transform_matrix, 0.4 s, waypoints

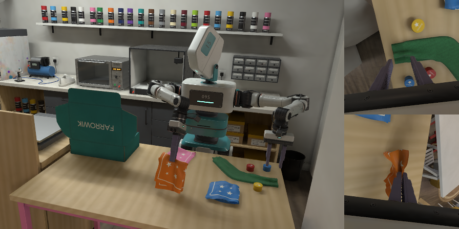R 692 -50 168, 46 0 -89, 89 -7 46, 3. L 455 403 103, 0 0 -100, 1 -100 0, 49. Base. Camera 1767 224 747, -92 -24 -32, -27 96 4
right matrix: 0.062 0.887 0.458 0.692 0.998 -0.069 0.000 -0.050 0.032 0.457 -0.889 0.168; gripper: 0.003
left matrix: 1.000 0.007 0.003 0.455 0.007 -1.000 0.001 0.403 0.003 -0.001 -1.000 0.103; gripper: 0.049
base: 0.000 0.000 0.000

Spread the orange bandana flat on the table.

right matrix: -0.010 0.863 0.504 0.690 1.000 0.007 0.008 -0.050 0.003 0.504 -0.863 0.144; gripper: 0.000
